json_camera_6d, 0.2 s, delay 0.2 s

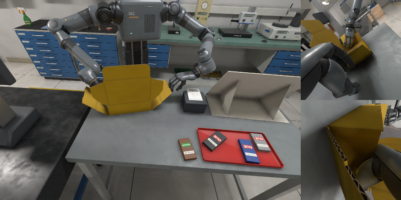R -227 39 783, 16 98 -14, 97 -13 19, 0, tips 16 39 123, 24 53 124, 6 52 124, -13 50 121. L 146 -74 846, -40 74 54, 89 16 43, 37, tips 17 -20 123, 26 -73 124, 6 -74 124, -15 -74 121. Base. Camera 584, 3 -75 -66
{"right": {"position": [-0.227, 0.039, 0.783], "rotation": [-0.165, 0.164, 0.973, 0.973, -0.134, 0.188], "gripper": 0.000, "thumb": [0.016, 0.039, 0.123], "index": [0.024, 0.053, 0.124], "middle": [0.006, 0.052, 0.124], "ring": [-0.013, 0.050, 0.121]}, "left": {"position": [0.146, -0.074, 0.846], "rotation": [-0.233, -0.652, 0.722, 0.886, 0.163, 0.433], "gripper": 0.037, "thumb": [0.017, -0.020, 0.123], "index": [0.026, -0.073, 0.124], "middle": [0.006, -0.074, 0.124], "ring": [-0.015, -0.074, 0.121]}, "base": [0.000, 0.000, 0.000]}

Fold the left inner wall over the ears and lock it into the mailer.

{"right": {"position": [-0.230, 0.046, 0.788], "rotation": [-0.163, 0.154, 0.974, 0.974, -0.132, 0.184], "gripper": 0.000, "thumb": [0.024, 0.070, 0.107], "index": [0.022, 0.032, 0.113], "middle": [0.006, 0.046, 0.121], "ring": [-0.013, 0.044, 0.118]}, "left": {"position": [0.142, -0.055, 0.859], "rotation": [-0.232, -0.656, 0.718, 0.855, 0.214, 0.471], "gripper": 0.038, "thumb": [0.016, -0.020, 0.123], "index": [0.026, -0.074, 0.124], "middle": [0.006, -0.074, 0.124], "ring": [-0.015, -0.074, 0.121]}, "base": [0.000, 0.000, 0.000]}
